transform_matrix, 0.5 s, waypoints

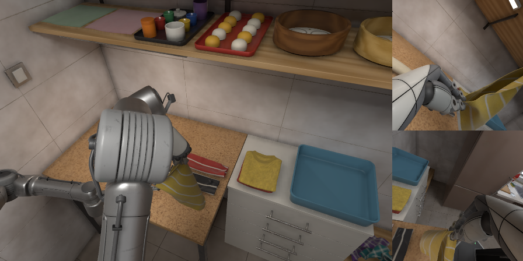R 606 -83 1189, 15 14 -98, -35 -92 -18, 0, tips 17 43 136, 26 54 136, 8 50 134, -11 46 60. L 581 31 993, 27 -95 -14, -96 -27 -2, 0, tips 17 -42 136, 26 -54 136, 9 -53 136, -11 -46 60. Base. Camera 176 -370 1806, 64 33 -69, 41 -91 -5
right matrix: 0.925 -0.349 0.150 0.606 -0.369 -0.919 0.139 -0.083 0.090 -0.185 -0.979 1.189; gripper: 0.000; thumb: 0.017 0.043 0.136; index: 0.026 0.054 0.136; middle: 0.008 0.050 0.134; ring: -0.011 0.046 0.060
left matrix: 0.015 -0.964 0.267 0.581 -0.137 -0.266 -0.954 0.031 0.990 -0.022 -0.136 0.993; gripper: 0.000; thumb: 0.017 -0.042 0.136; index: 0.026 -0.054 0.136; middle: 0.009 -0.053 0.136; ring: -0.011 -0.046 0.060
base: 0.000 0.000 0.000

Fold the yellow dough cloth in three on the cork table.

right matrix: 0.954 -0.274 0.122 0.600 -0.297 -0.920 0.254 -0.090 0.043 -0.279 -0.959 1.181; thumb: 0.020 0.066 0.127; index: 0.022 0.043 0.132; middle: 0.006 0.043 0.131; ring: -0.011 0.045 0.061
left matrix: -0.053 -0.999 0.001 0.589 -0.251 0.012 -0.968 0.057 0.967 -0.051 -0.251 1.003; thumb: 0.020 -0.066 0.127; index: 0.023 -0.043 0.132; middle: 0.006 -0.044 0.131
base: -0.001 0.000 0.000
